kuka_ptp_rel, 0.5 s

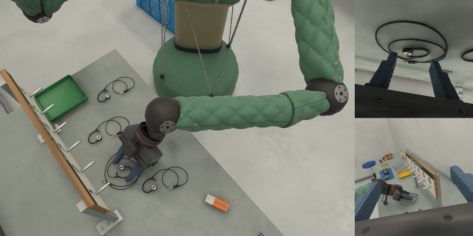R joints 14 48 40 143 -102 72 11, 522 -436 381, 90 43 -7, 43 -90 2, 110. L joints 64 19 -68 101 46 -67 -150, 822 -180 25, 49 -50 -71, 72 70 0, 52. Torso joints 519. Camera 989 -17 758, -41 -4 -91, -10 100 0

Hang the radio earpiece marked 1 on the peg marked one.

L: PTP_REL {A1 -0.48, A2 0.04, A3 -0.36, A4 -0.29, A5 -0.47, A6 0.66, A7 -0.05}
